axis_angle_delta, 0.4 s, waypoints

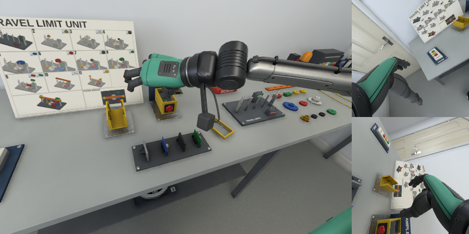R 539 -105 165, 65 7 -76, 26 91 31, 79, tips 15 -1 124, 24 91 126, 6 95 125, -10 40 66, -21 39 59. L 286 443 316, 0 0 -100, -100 0 0, 96, tips 15 12 123, 21 -106 124, 4 -106 125, -13 -107 122, -28 -104 102. Base. Head -21 28. Camera 197 -33 389, 67 -32 -67, -35 -93 9

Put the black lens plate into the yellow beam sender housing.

right position: -3.4 -3.0 -1.6; rotation: -0.30 0.86 0.42 18.3; gripper: 4.5; thumb: 0.0 1.9 0.0; index: 0.0 -1.8 0.0; middle: 0.0 -1.9 0.0; ring: -0.1 0.0 0.1; little: 0.0 -0.1 0.0
left position: 0.0 0.0 0.0
base: 0.0 0.0 0.0
head: 0.1 0.0
